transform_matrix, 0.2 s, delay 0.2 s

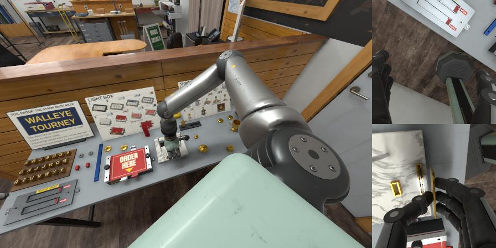R 423 -210 86, -11 5 -99, -93 35 12, 0, tips 0 -9 145, 23 8 146, 0 7 146, -23 7 147. L 543 420 291, 0 0 -100, 11 -99 0, 126, tips 0 76 145, 23 -74 147, 0 -74 147, -23 -74 147. Base. Camera 116 -49 735, 51 -42 -75, -63 -77 0
right matrix: -0.357 -0.927 -0.113 0.423 -0.934 0.354 0.049 -0.210 -0.005 0.123 -0.992 0.086; gripper: 0.000; thumb: 0.000 -0.009 0.145; index: 0.023 0.008 0.146; middle: 0.000 0.007 0.146; ring: -0.023 0.007 0.147
left matrix: 0.994 0.111 -0.001 0.543 0.111 -0.994 -0.002 0.420 -0.001 0.002 -1.000 0.291; gripper: 0.126; thumb: 0.000 0.076 0.145; index: 0.023 -0.074 0.147; middle: 0.000 -0.074 0.147; ring: -0.023 -0.074 0.147
base: 0.000 0.000 0.000

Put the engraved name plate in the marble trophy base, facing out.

right matrix: -0.357 -0.927 -0.113 0.425 -0.934 0.354 0.049 -0.211 -0.005 0.123 -0.992 0.085; thumb: 0.000 0.002 0.140; index: 0.023 0.004 0.145; middle: 0.000 0.002 0.144; ring: -0.023 0.001 0.144
left matrix: 0.994 0.111 0.000 0.543 0.111 -0.994 -0.001 0.420 0.000 0.001 -1.000 0.291
